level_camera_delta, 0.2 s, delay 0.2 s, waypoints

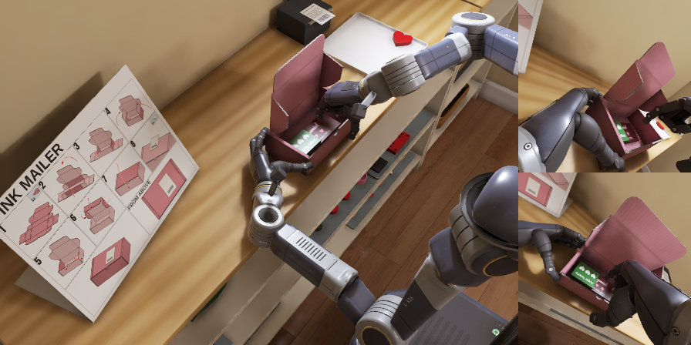R 185 917 859, -1 100 0, -77 -1 64, 48, tips 15 3 124, 15 90 126, 6 43 74, -10 40 66, -22 39 59. L 76 965 831, 64 22 73, 74 6 -67, 96, tips 15 22 118, 21 -115 119, 4 -112 122, -13 -110 120, -29 -106 101. Base. Camera 1816, 1 79 62, 100 -1 0

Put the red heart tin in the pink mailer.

R571501574500500500502t500499500i500501500m500500499r500500500l500500500 L501500501499500500500t499492503i499509504m500503501r500507502l500500500 B500501500
